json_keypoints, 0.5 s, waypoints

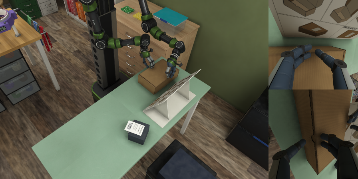R 453 35 87, 59 -1 -81, 81 -1 59, 37, tips 0 -28 146, 12 27 147, -12 27 147. L 647 48 109, 23 -35 -91, -4 -94 35, 8, tips 0 13 145, 12 -12 147, -12 -12 147. Base. Camera 1198 -904 1204, -45 46 -77, 70 72 2
{"right": {"points": [382.1, 36.3, 183.6, 429.8, 35.3, 69.9, 476.0, 34.6, 103.7], "thumb": [0.0, -27.7, 145.7], "index": [11.5, 26.7, 146.8], "middle": [-11.5, 26.7, 146.7]}, "left": {"points": [619.1, 89.1, 217.9, 646.2, 34.4, 113.6, 647.3, 60.7, 103.9], "thumb": [0.0, 12.9, 145.3], "index": [11.5, -12.3, 147.1], "middle": [-11.5, -12.4, 146.8]}, "base": [0.0, 0.0, 0.000]}

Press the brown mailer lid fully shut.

{"right": {"points": [382.4, 35.9, 174.9, 430.2, 34.9, 61.3, 476.0, 34.2, 94.7], "thumb": [0.0, -27.5, 145.6], "index": [11.5, 25.6, 146.6], "middle": [-11.5, 25.6, 146.6]}, "left": {"points": [617.7, 89.1, 209.1, 644.3, 29.3, 106.6, 645.8, 66.1, 93.0], "thumb": [0.0, 13.3, 145.2], "index": [11.5, -12.1, 147.2], "middle": [-11.5, -34.9, 152.3]}, "base": [0.0, -0.2, 0.000]}
